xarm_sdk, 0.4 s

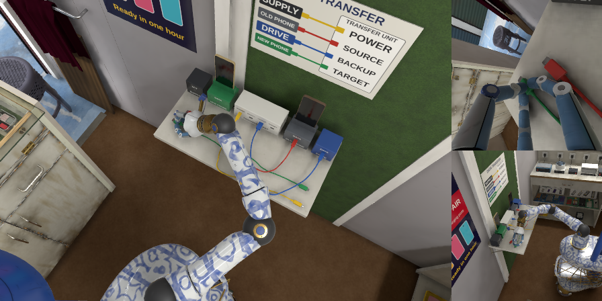R 575 267 12, 5 74 -67, -4 -66 -75, 8, tips 0 -8 141, 14 2 144, -14 1 144. Base. Camera 127 -157 1089, 37 19 -91, 48 -88 1
arm.set_servo_cartesian([575.3, 266.7, 11.8, -131.8, -0.2, -4.0])
arm.set_gripper_position(46)
arm.move_thumb(0.0, -7.6, 141.5)
arm.move_index(14.3, 1.5, 143.8)
arm.move_middle(-13.5, 1.3, 144.0)
base.move(0.0, 0.0, 0.0)

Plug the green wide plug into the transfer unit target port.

arm.set_servo_cartesian([575.3, 266.8, 19.7, -131.9, -0.1, -4.0])
arm.set_gripper_position(0)
arm.move_thumb(0.0, -7.0, 140.9)
arm.move_index(1.3, 0.7, 138.3)
arm.move_middle(-0.7, 0.4, 138.5)
base.move(0.1, 0.1, 0.0)
